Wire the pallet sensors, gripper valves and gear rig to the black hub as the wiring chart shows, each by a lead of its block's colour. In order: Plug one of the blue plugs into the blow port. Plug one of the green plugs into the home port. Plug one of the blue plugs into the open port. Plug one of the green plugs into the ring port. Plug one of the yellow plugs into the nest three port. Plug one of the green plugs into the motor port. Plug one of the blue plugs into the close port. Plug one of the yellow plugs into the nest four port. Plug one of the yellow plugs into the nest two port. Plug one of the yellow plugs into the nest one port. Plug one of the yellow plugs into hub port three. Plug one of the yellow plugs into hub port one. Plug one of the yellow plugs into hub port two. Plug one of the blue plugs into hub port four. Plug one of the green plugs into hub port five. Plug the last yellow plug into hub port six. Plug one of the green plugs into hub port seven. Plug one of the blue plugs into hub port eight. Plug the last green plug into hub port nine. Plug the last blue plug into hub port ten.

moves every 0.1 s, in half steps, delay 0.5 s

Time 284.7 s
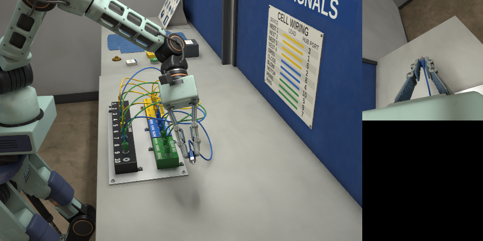C527 R497623473519577440403524500015e401527507

R405498557561516496500e450476565
R397500561564518499500e466482565
R396506563562516502500
R399526559558514503500
R414556547548510505500
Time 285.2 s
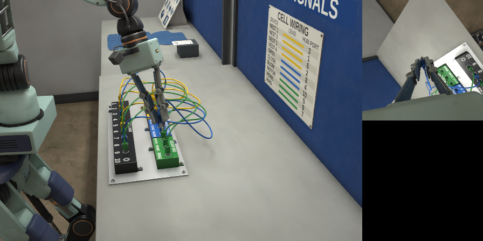C527 R476609486528595487410531530015e374515518

R447590527534506504500
R476612510519504504500
R499608502
R513592503
R522564505
